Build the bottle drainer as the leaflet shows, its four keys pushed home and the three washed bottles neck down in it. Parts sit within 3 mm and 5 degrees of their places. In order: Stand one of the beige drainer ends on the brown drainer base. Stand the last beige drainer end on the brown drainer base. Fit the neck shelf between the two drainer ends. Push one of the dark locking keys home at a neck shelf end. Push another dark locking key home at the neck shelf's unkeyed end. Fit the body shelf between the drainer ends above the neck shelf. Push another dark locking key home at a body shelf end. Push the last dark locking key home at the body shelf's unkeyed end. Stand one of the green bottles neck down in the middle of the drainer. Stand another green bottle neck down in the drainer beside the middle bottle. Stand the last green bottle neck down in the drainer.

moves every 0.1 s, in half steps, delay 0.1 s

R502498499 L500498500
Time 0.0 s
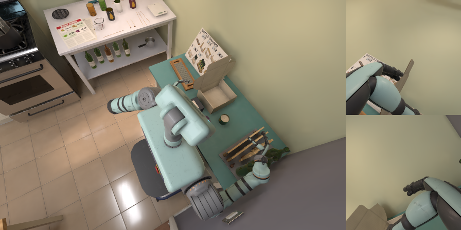C564 R616708327461503592592511539081t513490603i518589604m503590605e555733239 L523727416597514482478527406081t513510603i518411604m503411605e416709366

L489486492
L470470480
L452460472
L442452466
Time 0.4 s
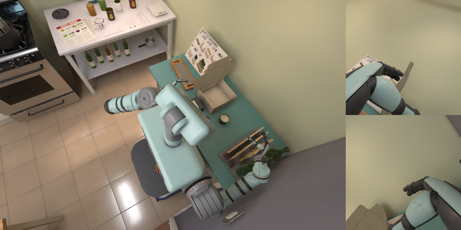C564 R616708327461503592592511539081t513490603i518589604m503590605e555733239 L517722412597514482478527406081t513510603i518411604m503411605e410703362

L447454468
R499498498 L464464477
L480480488
L494492497
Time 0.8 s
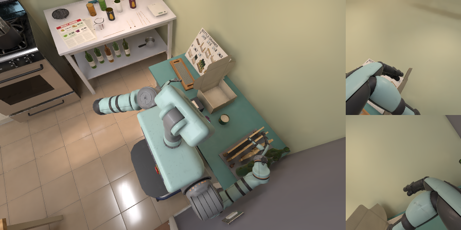C564 R616708326461503592592511539081t513490603i518589604m503590605e555733239 L508715407597514482478527406081t513510603i518411604m503411605e404692357

hold
hold
hold
hold
L501496497
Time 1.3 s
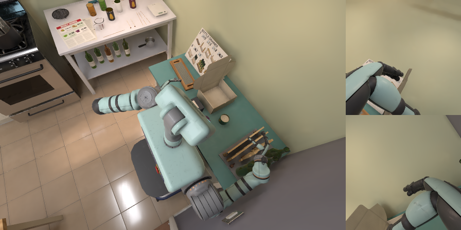C564 R616708327461503592592511539081t513490603i518589604m503590605e555733239 L508715407597514481478527406081t513510603i518411604m503411605e404692357

L501494497
hold
hold
hold
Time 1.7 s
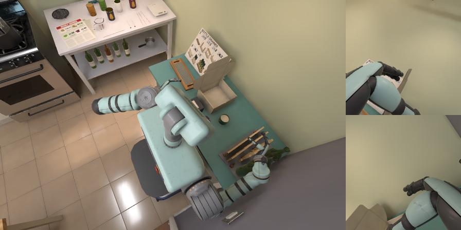C564 R616708327461503592592511539081t513490603i518589604m503590605e555733239 L508714407597514481478527406081t513510603i518411604m503411605e403691356

L500504504499498503500
L494530517496492509500
L483576539490482519500
L468628557481472531500
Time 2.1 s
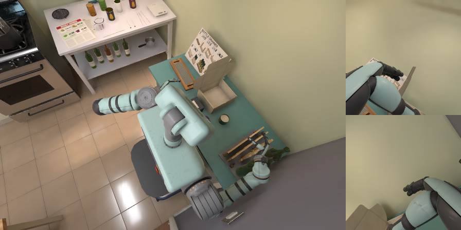C564 R616708326461503592592511539081t513490603i518589604m503590605e555733239 L506723412597521488483522404081t513510603i518411604m503411605e405695356

L452676561471466542500
L438718544460466552500
L427750509448468559500
L426762461438474562500e560574480
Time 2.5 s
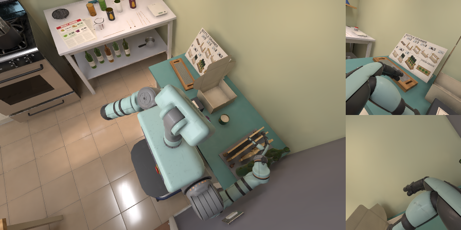C564 R616708327461503592592511539081t513490603i518589604m503590605e555733239 L492772421585552499505490401081t513510603i518411604m503411605e413708354

L435752408429484561500e569574475
L451724363423496555500e573570475
L464686334424504545500e576562476
L479640328430510535500e571552479
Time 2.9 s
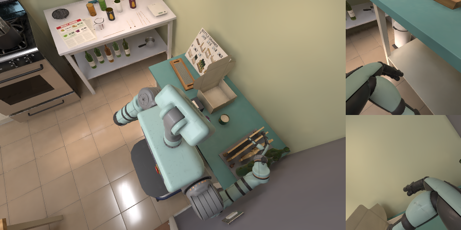C564 R616708327461503592592511539081t513490603i518589604m503590605e555733239 L479823393561572467522444420081t513510603i518411604m503410605e428722351

L490594343439512527500e560538485
L497558376452510520500e547528490
L499530420468508513500e532516496
L499510462485506506500
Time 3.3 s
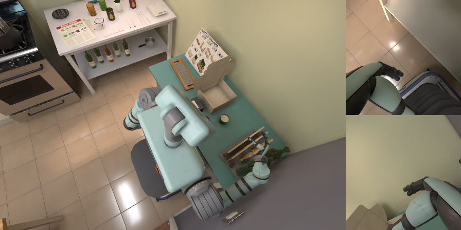C564 R616708326461503592592511539081t513490603i518589604m503590605e555733239 L478837366549563440526424441081t513510603i518411604m503410605e437728349

L500500488
hold
hold
hold
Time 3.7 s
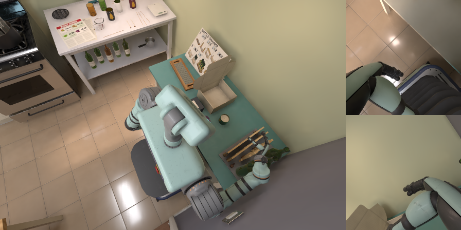C564 R616708326461503592592511539081t513490603i518589604m503590605e555733239 L478838363547562437526422443081t513510603i518411604m503410605e439729349

L500498500
hold
L499498503
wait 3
B500501503
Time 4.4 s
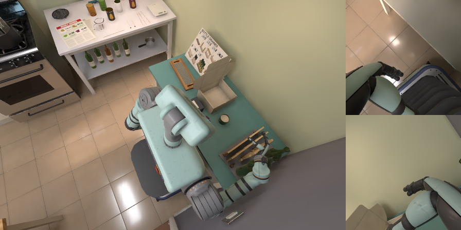C564 R616708327461503592592511539081t513490603i518589604m503590605e555733239 L478838363547562437526422443081t513510603i518411604m503410605e439729349

B499502511
B498505522
B496507533
L498498501 B495509543
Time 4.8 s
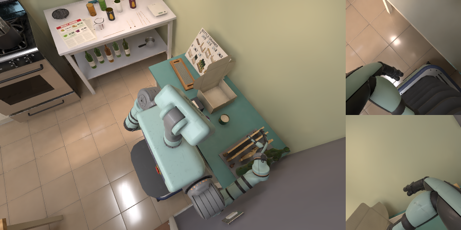C564 R614709333456502590590511543081t513490603i518589604m503590605e557733244 L473838363550562440529422444081t513510603i518411604m503410605e434729346

B495511551
B494513559
B493515566
B492516571
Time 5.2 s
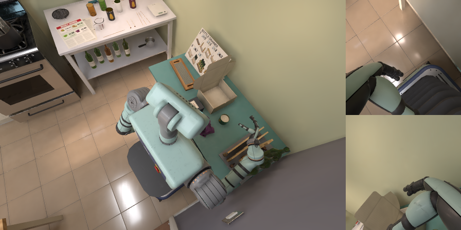C564 R601709355442503581581511558081t513490603i518589604m503590605e561733259 L458838361560562449538422450081t513510603i518411604m503410605e422729337

B491516574
B491516576
B492516576
B492516574
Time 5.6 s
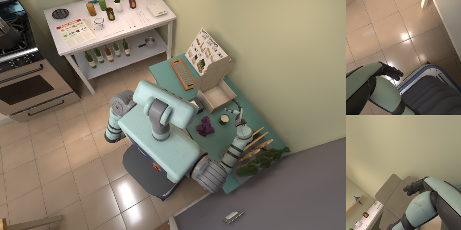C564 R579708382425503566565511575081t513490603i518589604m503590605e562733279 L438838354570562464548422461081t513510603i518411604m503410605e408729323

B492516571
B492515567
B493513561
B494511553
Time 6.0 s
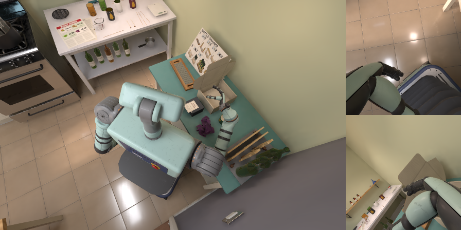C564 R553709401412503548548511587081t513490603i518589604m503590605e559733296 L421838344576562480556422472081t513510603i518411604m503410605e399729307

B495509544
B497508534
B498506524
B499503514
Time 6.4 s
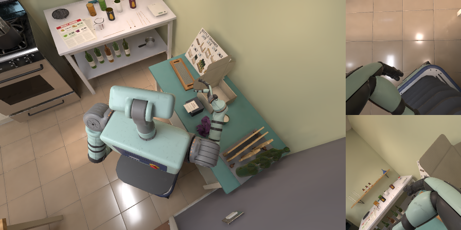C564 R536708409407503536536510593081t513490603i518589604m503590605e556733305 L413838336578562490559422479081t513510603i518411604m503410605e396729298

B500501506
B501500509
B503501519
B505502530
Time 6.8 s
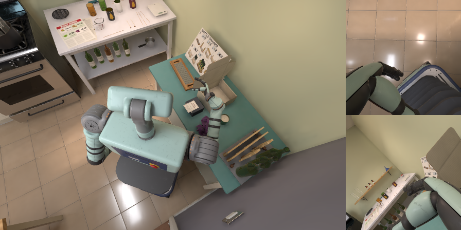C564 R532708412406503533533511594081t513490603i518589604m503590605e555733309 L411838334578562492560422481081t513510603i518411604m503410605e396729296

B507503541
B508503550
B509504558
B511505565
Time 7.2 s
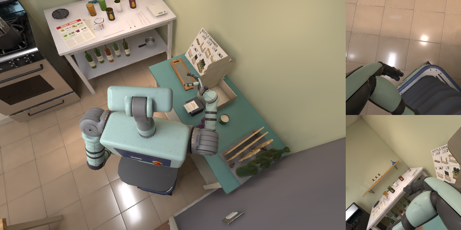C564 R517708422402503520520511597081t513490603i518589604m503590605e554733325 L408838329579562503562422490081t513510603i518411604m503410605e398729288

B512505570
B512505573
B512506576
B512506576
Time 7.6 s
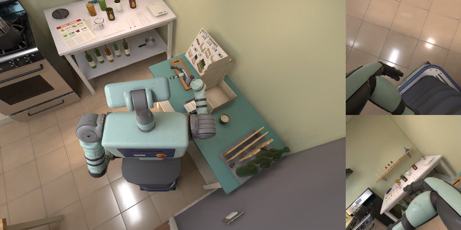C564 R490708435400503498498511599081t513490603i518589604m503590605e547733349 L404838320576562520563422503081t513510603i518411604m503410605e404729277

B512505575
B512505572
B511505568
B510505562
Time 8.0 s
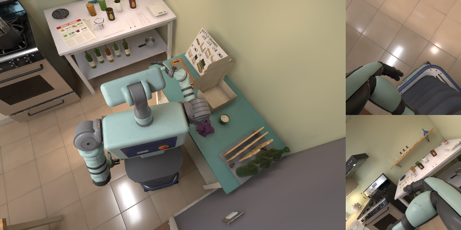C564 R459708441403503475475511596081t513490603i518589604m503590605e535733370 L402838310569562537560422518081t513510603i518411604m503410605e411729268

B509504554
B507503545
B505502535
B504502525
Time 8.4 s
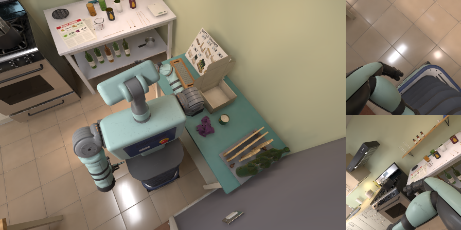C564 R437709441408503460460511591081t513490603i518589604m503590605e525733381 L402838302563562548556422527081t513510603i518411604m503410605e417729263

B503501514
hold
hold
hold
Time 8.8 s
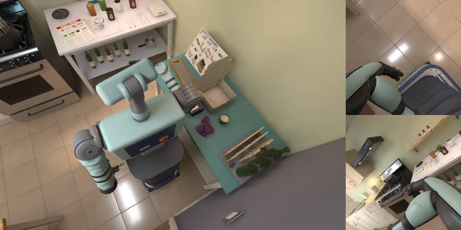C564 R432709440410503457457511590081t513490603i518589604m503590605e523733383 L402838300561562550555422529081t513510603i518411604m503410605e418729262

hold
hold
hold
hold
R500502500e510500506 L500502500
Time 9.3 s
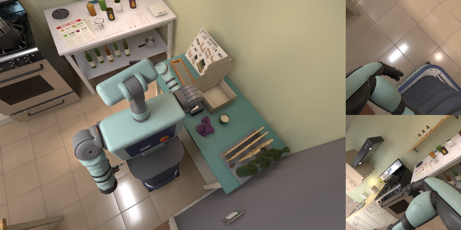C564 R433708440410503457457511590081t513490603i518589604m503590605e523733383 L402838300561562550556422529081t513510603i518411604m503410605e418729262

R500512500e528504517 L500510500e497512499
R500522500e533512523 L500522500e499524498
R501532502e532522524 L500532500e501536497
R501540502e531528522 L500540500e497542499
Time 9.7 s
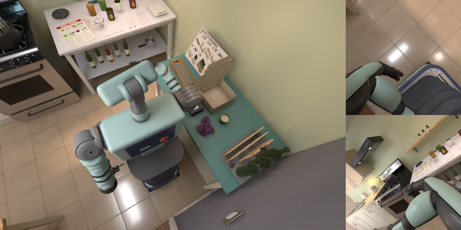C564 R433713440410503457457511590081t513490603i518589604m503590605e529735387 L402842300561562550555422529081t513510603i518411604m503410605e417734263

R501548502e529530518 L500548500e494546506
R500546500e522530515 L500546500e494544506
R498538501e517530514 L502538499e498538501
R498536501e514530513 L500536500e499536498
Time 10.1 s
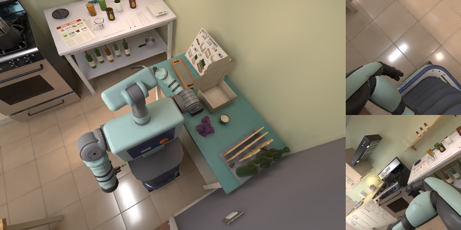C564 R433724440410503457457511590081t513490603i518589604m503590605e534742391 L402853300561562550555422529081t513510603i518411604m503410605e416743264

R500538500e514532513 L500536500e498538501
R500536500e511532512 L500534500e499538498
R500536500e511532512 L500536500e498538501
R500536500e511532512 L499536498e498538501
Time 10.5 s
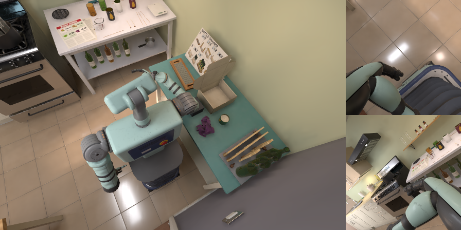C564 R432733441410503457457511590081t513490603i518589604m503590605e537750393 L402862300561562550556422529081t513510603i518411604m503410605e416752264

R500536500e511534512 L500536500e498538501
R500538500e511534512 L500538500e498538501
R500538500e511534512 L500538500e497538502
R500536500e510532513 L500536500e497538502
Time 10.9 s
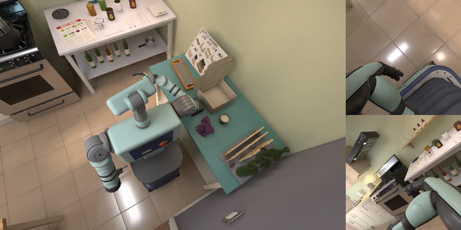C564 R432742441410503457457511590081t513490603i518589604m503590605e539757396 L402871300561562550555422529081t513510603i518411604m503410605e415761264

R500534500e510532513 L499536498e498536501
R500536500e510534513 L499536498e497538502
R500538500e511532515 L500538500e495538503
R499536498e511530515 L500538500e495538503
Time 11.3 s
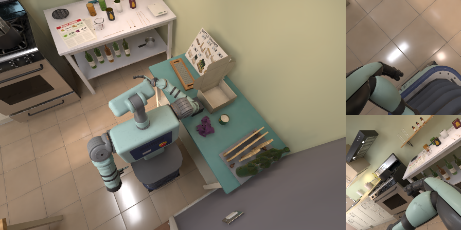C564 R433750441410503457457511590081t513490603i518589604m503590605e541763398 L402878300561562550555422529081t513510603i518411604m503410605e415767265

R501534497e513528515 L500536500e496536500
R502528499e512528518 L500530500e498534497
R500520500e511524519 L498522501e502528492
Re510508517 L499510503e499516494
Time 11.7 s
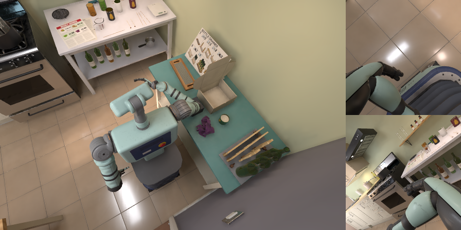C564 R432758440410503457458511590081t513490603i518589604m503590605e545770403 L402888300561561550555422529081t513510603i518411604m503410605e414776264

R509496509499500503500e496496493 L507490505e499494503
R507500508498500501500
R506500506498500501500e495498496 Le499496503
hold
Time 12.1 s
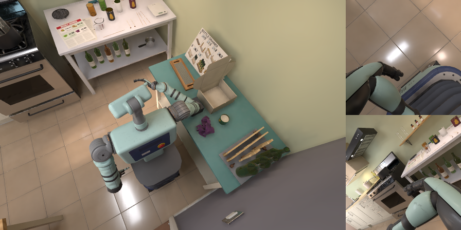C564 R432758440410503457458511590081t513490603i518589604m503590605e544770402 L402888300561561550555422529081t513510603i518411604m503410605e414776264

hold
R503498501 L500498500
Re506492510
Re511486515
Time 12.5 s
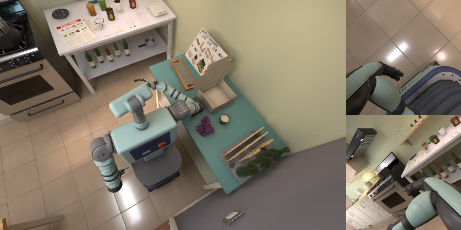C564 R432757440410503457457511590081t513490603i518589604m503590605e545769403 L402887300561562550555422529081t513510603i518411604m503410605e414775264

R502500503
hold
hold
hold
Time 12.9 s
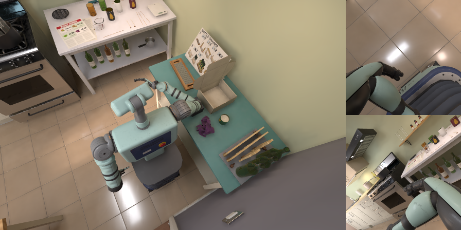C564 R433758441410503457457511590081t513490603i518589604m503590605e546768404 L402887300561562550556422529081t513510603i518411604m503410605e414775264

hold
R500498500
Ri499500500m500489500
Ri497500500m500467492
